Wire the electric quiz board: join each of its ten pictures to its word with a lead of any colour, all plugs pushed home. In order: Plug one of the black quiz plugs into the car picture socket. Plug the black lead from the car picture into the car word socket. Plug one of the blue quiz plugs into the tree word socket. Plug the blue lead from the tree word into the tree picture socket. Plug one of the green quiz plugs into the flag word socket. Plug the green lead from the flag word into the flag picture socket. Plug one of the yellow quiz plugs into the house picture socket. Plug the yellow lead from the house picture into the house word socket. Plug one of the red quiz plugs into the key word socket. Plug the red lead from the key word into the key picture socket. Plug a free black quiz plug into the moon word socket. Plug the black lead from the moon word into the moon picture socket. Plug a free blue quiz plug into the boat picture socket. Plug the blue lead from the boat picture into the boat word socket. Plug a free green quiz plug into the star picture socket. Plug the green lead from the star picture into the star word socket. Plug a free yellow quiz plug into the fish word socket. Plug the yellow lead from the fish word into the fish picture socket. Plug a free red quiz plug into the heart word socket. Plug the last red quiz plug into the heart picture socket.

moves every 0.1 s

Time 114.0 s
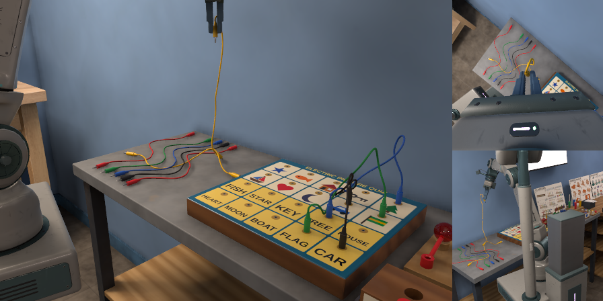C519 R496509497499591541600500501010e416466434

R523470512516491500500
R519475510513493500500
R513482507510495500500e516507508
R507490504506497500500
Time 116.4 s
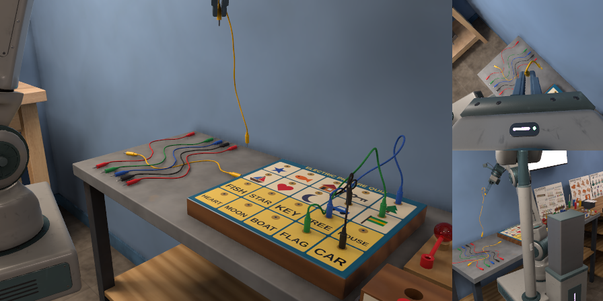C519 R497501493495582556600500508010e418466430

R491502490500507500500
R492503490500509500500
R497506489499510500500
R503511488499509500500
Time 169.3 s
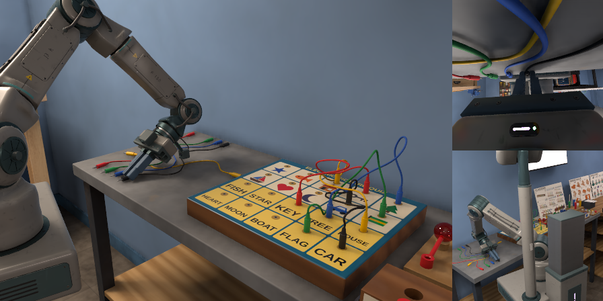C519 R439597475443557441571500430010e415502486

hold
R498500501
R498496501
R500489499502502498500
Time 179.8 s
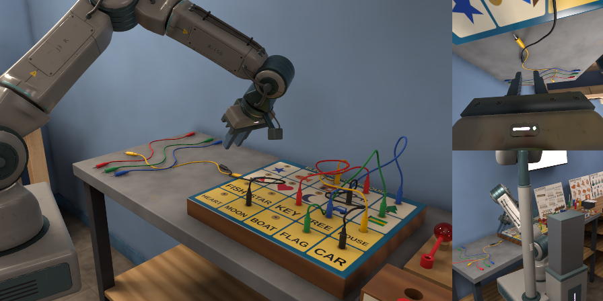C519 R504579482463578550419499441024e446493461

R500530520512507507500e520520503
R500522513509505505500
R500514508505502503500
R500506504502501501500
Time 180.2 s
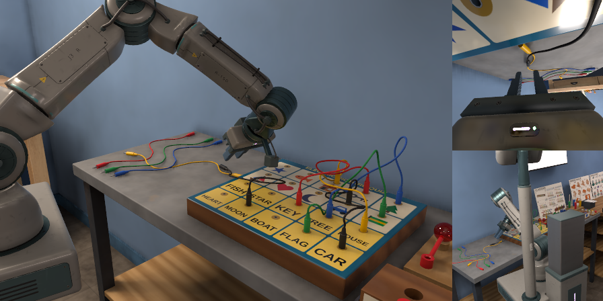C519 R504588487460569560416500445024e453500462

hold
hold
hold
R498503503501500500500
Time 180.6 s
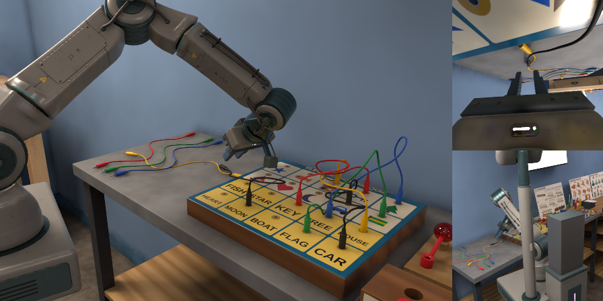C519 R504588487461569561416500446024e453500462

R494506507502501501500
R490510512504501503500
R488513515505501503500
R492515512505501503500
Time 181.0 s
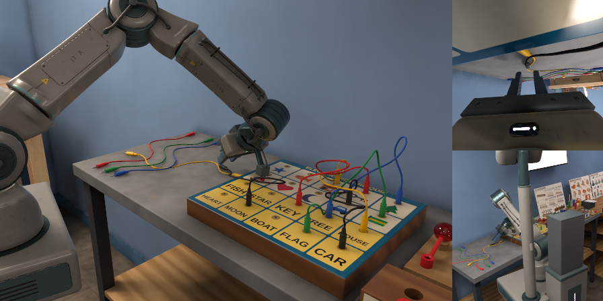C519 R500592492459564565415500447024e454502463

R495513507504501502500
R498510501502501501500
R499507500
hold
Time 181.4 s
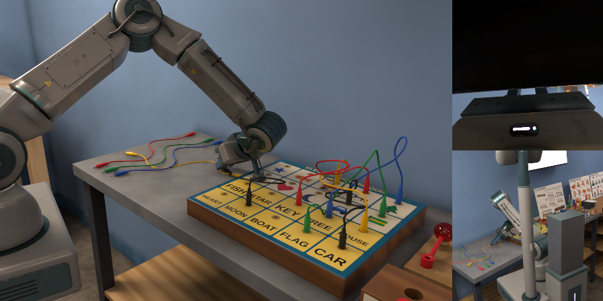C519 R499596493459562567415500448024e456504464

R501501500
hold
hold
R500500500500500500485
hold
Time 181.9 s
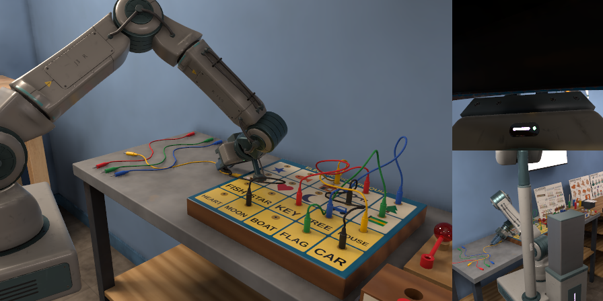C519 R499596493459562567415500448023e456504464

hold
hold
hold
R500498500
R502496502500500500496
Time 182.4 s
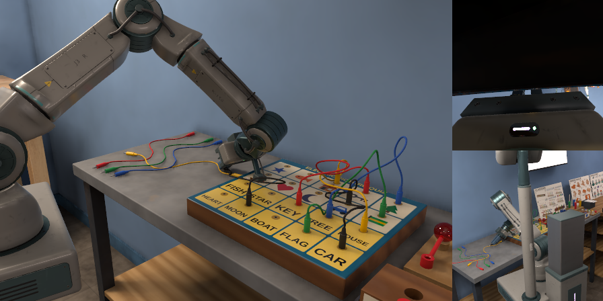C519 R499596493459562567415500448010e456504464

R506496506500500500509
R509498509e503507504
R510501509500500500490
R508503508500500500509
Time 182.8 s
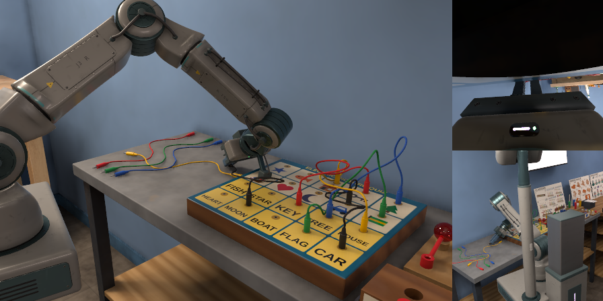C519 R502596497459562567415500448010e456506465

R505504505
R502506502
R500506500
R500506500
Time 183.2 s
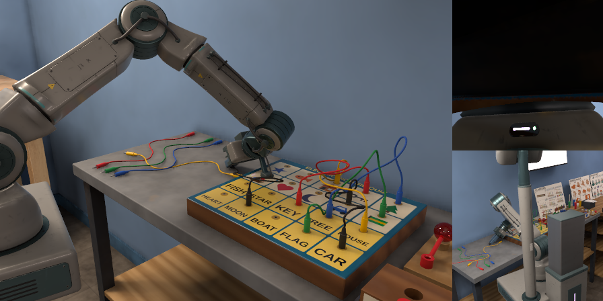C519 R503597498459561567415500448010e458508465

hold
hold
hold
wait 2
R500503500500500500495
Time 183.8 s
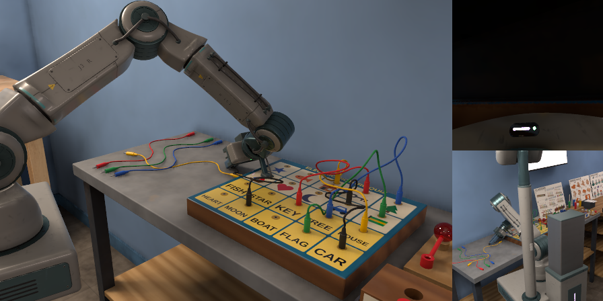C519 R503597498459561567415500448011e458508465

R500503500500500500495
R500503500499500500495
hold
R500501500
R500496500499500499500
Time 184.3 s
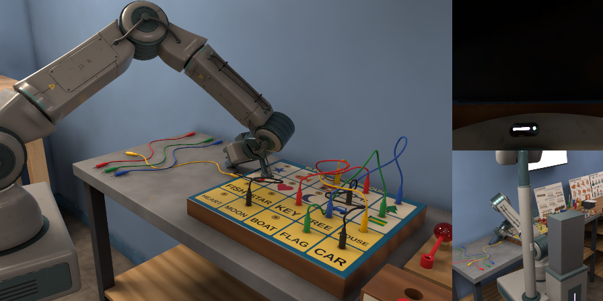C519 R503597498459561567415500448010e458508465

R501487499497499498500
R502474497494497496500
R506465492490496494500e481480501
R510459487487494492500e480480501
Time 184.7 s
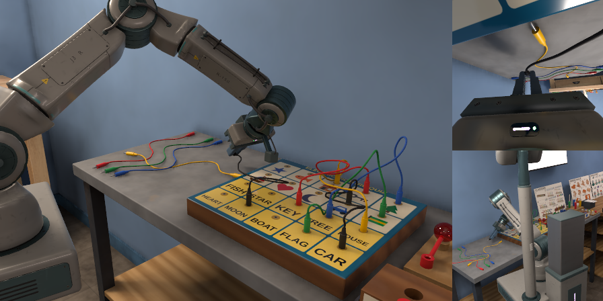C519 R505586495461571558417500444010e453502465

R514456482485493491500e483482498
R517454479485493490500e486483496
R518454478486494489500e488486496
R519455477486494489500e491489496
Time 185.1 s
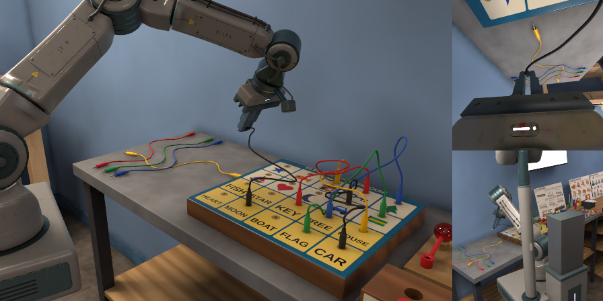C519 R513566487469587538423500436010e447495463

R520461475486493489500
R522470472486493489500
R525481467487493488500
R528490464488493488500
